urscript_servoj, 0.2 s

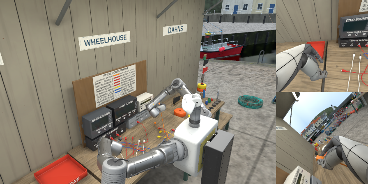R joints 104 55 -128 96 -130 105 42, 656 -479 287, 78 -60 -19, -61 -79 0, 1, tips 17 39 133, 17 63 135, 7 49 67, -11 47 60. L joints 64 108 -69 130 -114 41 -90, 496 349 251, 18 -39 -90, -91 -42 0, 18, tips 15 -27 134, 16 -76 136, 7 -47 80, -11 -43 71. Torso joints 785. Base. Camera -373 992 1168, 62 -69 -38, -75 -66 -3
servoj([1.8152, 0.9548, -2.2317, 1.6813, -2.2651, 1.8284, 0.7380]) # right
rq_move(253) # right
set_thumb([0.017, 0.039, 0.133]) # right
set_index([0.017, 0.063, 0.135]) # right
set_middle([0.007, 0.049, 0.067]) # right
set_ring([-0.011, 0.047, 0.060]) # right
servoj([1.1175, 1.8803, -1.2130, 2.2709, -1.9908, 0.7201, -1.5713]) # left
rq_move(211) # left
set_thumb([0.015, -0.027, 0.134]) # left
set_index([0.016, -0.076, 0.136]) # left
set_middle([0.007, -0.047, 0.080]) # left
set_ring([-0.011, -0.043, 0.071]) # left
set_torso([0.785])
set_base([0.000, 0.000, 0.0000])

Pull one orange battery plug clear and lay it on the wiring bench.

servoj([1.9554, 1.0204, -2.2768, 1.8591, -2.3794, 1.8567, 0.7605]) # right
rq_move(255) # right
set_thumb([0.023, 0.075, 0.114]) # right
set_index([0.025, 0.026, 0.114]) # right
set_ring([-0.011, 0.046, 0.060]) # right
servoj([1.1179, 1.8804, -1.2125, 2.2719, -1.9922, 0.7216, -1.5698]) # left
rq_move(212) # left
set_thumb([0.015, -0.028, 0.134]) # left
set_index([0.016, -0.076, 0.135]) # left
set_base([0.000, 0.000, 0.0002])
